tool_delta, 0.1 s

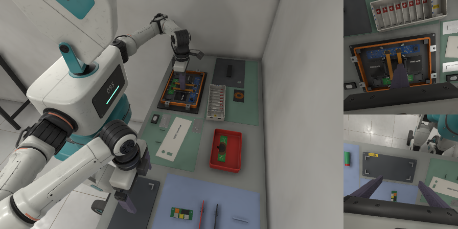R -137 612 256, 0 100 0, 25 0 97, 128. L 12 682 788, 0 100 0, -24 0 -97, 0. Base. Camera 1519, -5 75 66, 100 6 0

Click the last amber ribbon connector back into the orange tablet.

R500500500 L498491480500500500540 B500500500
